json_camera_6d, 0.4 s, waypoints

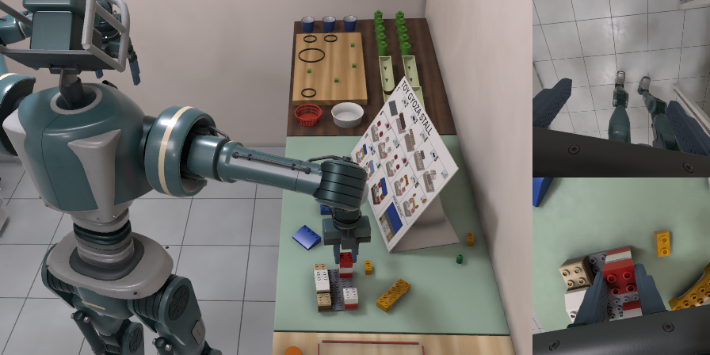R 197 198 1575, 7 75 65, 100 -7 -2, 30. L -407 -277 1742, 6 76 65, 92 20 -32, 110. Base. Camera 1257, -6 -75 -65
{"right": {"position": [0.197, 0.198, 1.575], "rotation": [-0.034, -0.653, 0.756, 0.997, -0.072, -0.018], "gripper": 0.030}, "left": {"position": [-0.407, -0.277, 1.742], "rotation": [0.377, -0.623, 0.686, 0.924, 0.203, -0.324], "gripper": 0.110}, "base": [0.000, 0.000, 0.000]}

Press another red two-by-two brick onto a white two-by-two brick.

{"right": {"position": [0.197, 0.204, 1.580], "rotation": [-0.034, -0.653, 0.757, 0.997, -0.072, -0.018], "gripper": 0.000}, "left": {"position": [-0.407, -0.277, 1.742], "rotation": [0.377, -0.623, 0.685, 0.924, 0.203, -0.324], "gripper": 0.110}, "base": [0.000, 0.000, 0.000]}
